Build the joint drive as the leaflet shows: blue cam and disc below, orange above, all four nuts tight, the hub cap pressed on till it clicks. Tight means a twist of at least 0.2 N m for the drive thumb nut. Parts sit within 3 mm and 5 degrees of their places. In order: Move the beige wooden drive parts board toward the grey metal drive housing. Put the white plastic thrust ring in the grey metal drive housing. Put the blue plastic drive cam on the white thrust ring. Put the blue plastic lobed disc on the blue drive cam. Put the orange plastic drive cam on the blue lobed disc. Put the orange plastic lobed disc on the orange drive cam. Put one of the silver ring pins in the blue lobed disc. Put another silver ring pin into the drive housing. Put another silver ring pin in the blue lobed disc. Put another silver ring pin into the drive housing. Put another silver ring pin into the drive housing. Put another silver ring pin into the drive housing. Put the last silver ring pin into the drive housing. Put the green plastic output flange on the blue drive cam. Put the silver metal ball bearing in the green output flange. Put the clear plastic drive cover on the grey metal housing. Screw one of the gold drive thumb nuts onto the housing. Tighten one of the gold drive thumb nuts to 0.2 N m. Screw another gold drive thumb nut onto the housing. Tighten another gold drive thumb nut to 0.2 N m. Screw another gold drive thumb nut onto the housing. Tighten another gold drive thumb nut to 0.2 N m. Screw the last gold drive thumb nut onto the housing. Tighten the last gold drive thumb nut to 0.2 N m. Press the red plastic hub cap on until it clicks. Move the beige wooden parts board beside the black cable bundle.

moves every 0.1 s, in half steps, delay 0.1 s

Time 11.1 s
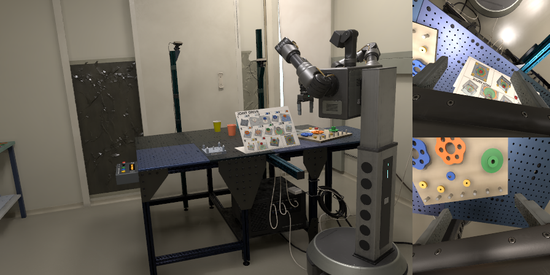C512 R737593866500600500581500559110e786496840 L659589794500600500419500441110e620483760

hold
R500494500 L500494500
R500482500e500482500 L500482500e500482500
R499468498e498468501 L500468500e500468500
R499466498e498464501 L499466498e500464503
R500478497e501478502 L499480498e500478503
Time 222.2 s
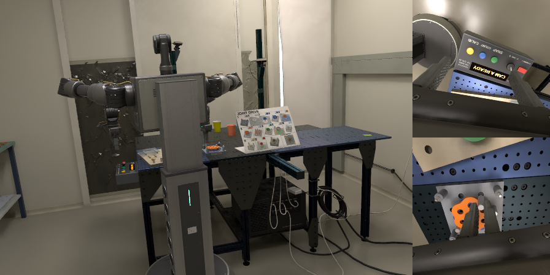C512 R491630805500600500463500593011e541529795 L354613740500600500464500593102e307518713

R500510500
R500512500
R500512500
R500510500
R500510500
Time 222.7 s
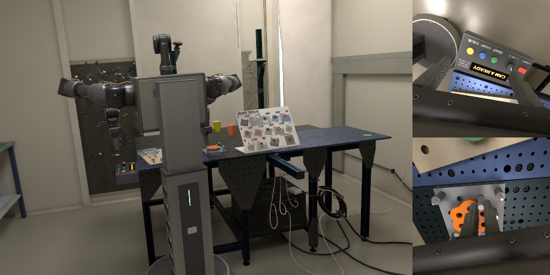C512 R491633805500600500463500593011e541531796 L354613740500600500464500593102e307518713

R502510499
R502512499
R500512500
R500508500
hold
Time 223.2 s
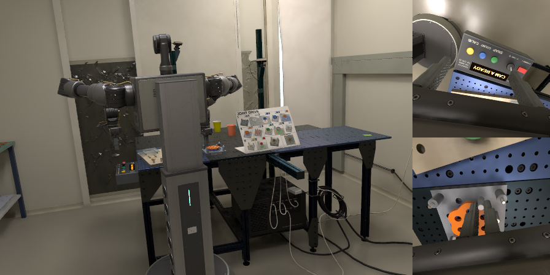C512 R491636805500600500463500593011e541533796 L354613740500600500464500593102e307518713

R500500500
hold
hold
R500500500500500500514
R500500500500500500510
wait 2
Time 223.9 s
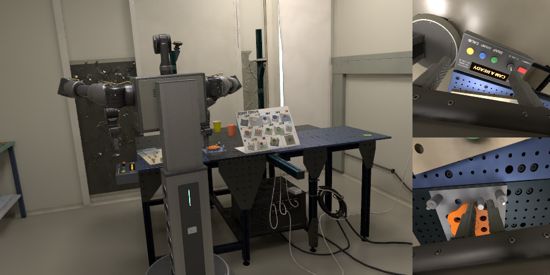C512 R491637805500600500463500593025e540533796 L354613740500600500464500593102e307518713

R500490500
R500476500
R489456491
R470442475
R444448456e460466513
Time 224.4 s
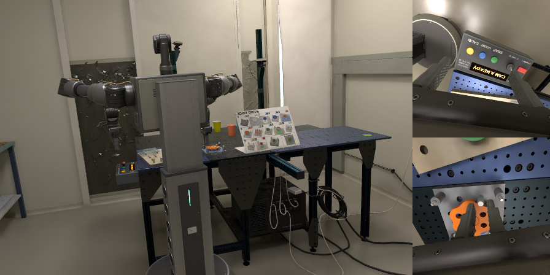C512 R490632805500600500463500593021e541530796 L354613740500600500464500593102e307518713

R424472441500498500500e426480520
R411492433
R409500430
R407500428500498500500
R409500430
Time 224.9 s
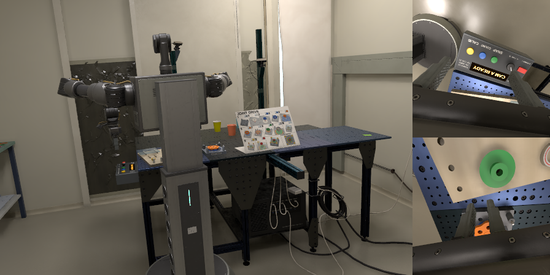C512 R471625790500600500463500593021e523527801 L354613740500600500464500593102e307518713

R409500430e384506502
R407500428498498501500e377500492
R409500430e381506484
R413500432500498500500e387510479
R423500440500498500500e401512477
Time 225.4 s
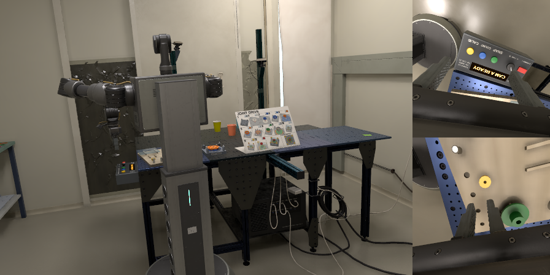C512 R446625772500600500461500592021e492528801 L354613740500600500464500593102e307518713

R434502449e417506473
R451504461
R470504475
R484502487
R494502495
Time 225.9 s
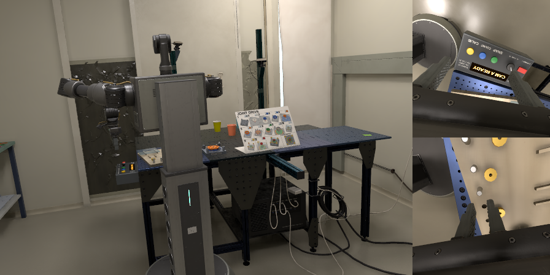C512 R430626760500600501460500592021e472530795 L354613740500600500464500593102e307518713

hold
hold
R501516502500498500500
R500532500
R502546499
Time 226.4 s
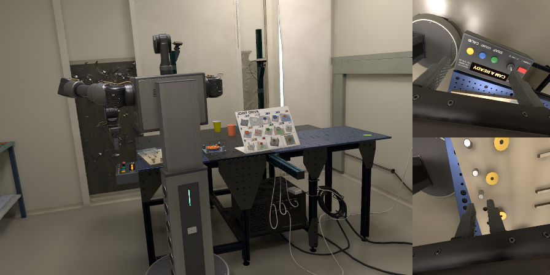C512 R430627759500600500460500592021e471532795 L354613740500600500464500593102e307518713

R502550499
R501540502
R500524500
R500512500
hold
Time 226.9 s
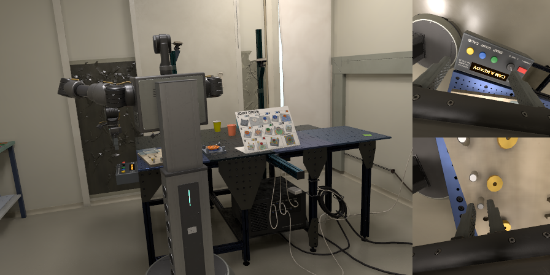C512 R430637760500600500460500591021e470540794 L354613740500600500464500593102e307518713

R500500500
hold
hold
R502500499500500500479
hold
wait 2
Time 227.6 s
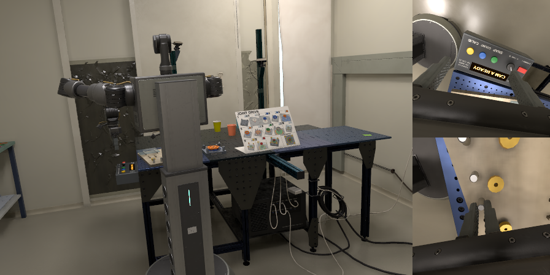C512 R430638759500600500460500591011e471541794 L354613740500600500464500593102e307518713

R500496500
R500490500
R500478500498500501500
R500468500
R500454500
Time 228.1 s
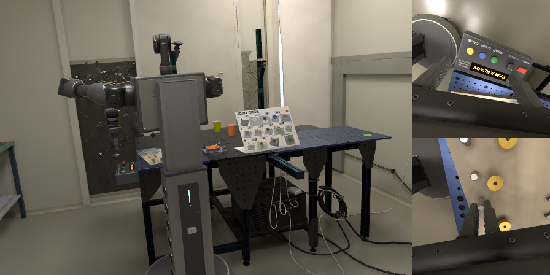C512 R430635759500600500459500591011e471539794 L354613740500600500464500593102e307518713

R500444500
R508434504e508440504 Le500498500
R524432510e522432507
R549442521e545424512
R580466534499500498500e575444520
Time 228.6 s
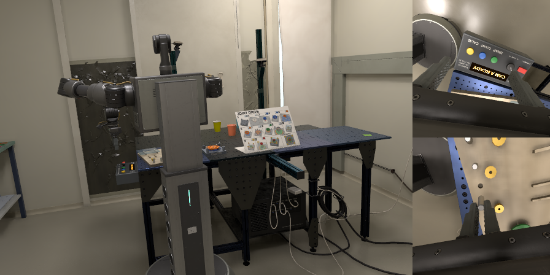C512 R433619761499600500460500591011e474526796 L354614740500600500464500593102e307518713

R602486543e603472525
R610498547e623494525
R611500549e626498516
R610500547e633496508
R610500545e633498497
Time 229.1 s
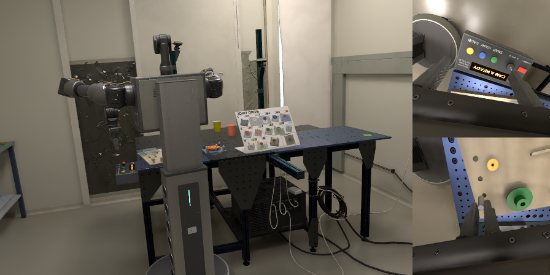C512 R460616772500600499459500591011e501519801 L354613740500600500464500593102e307518713

R608500546e640510487
R610500547
R611500546
R606504545
R595514541
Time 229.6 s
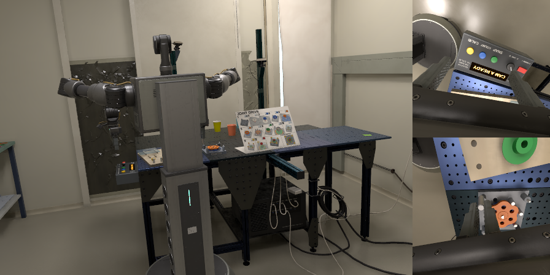C512 R489616784500600499459501591011e539520796 L354613740500600500464500593102e307518712

R574528531
R545542519
R521544509e509524496
R505534504e501514502
R498520501
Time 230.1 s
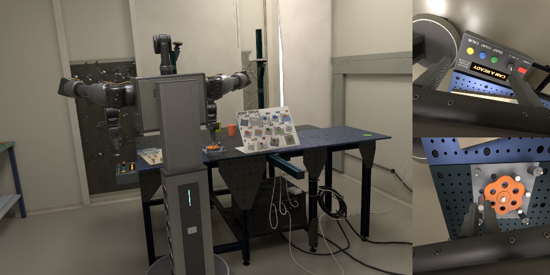C512 R503625790501600499460501591011e556526788 L354613740500600500464500593102e307518713

R499508498
hold
hold
R500502500
R500506500501500502500
R500510500
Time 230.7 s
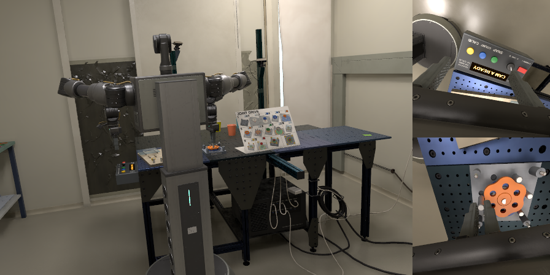C512 R503627790500600500460500591011e555528789 L354613740500600500464500593102e307518713

R502512499
R500512497
R499512498
R500510500
R500510500
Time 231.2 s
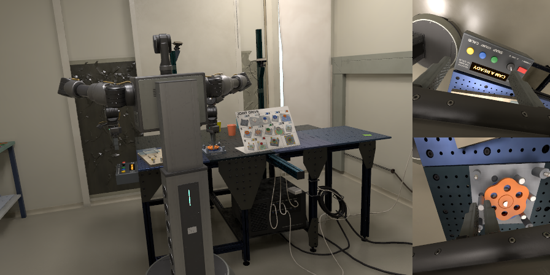C512 R503630790500600500460500591011e555530789 L354613740500600500464500593102e307518713

R500512500
R500512500
R500512500
R500510500
R500510500
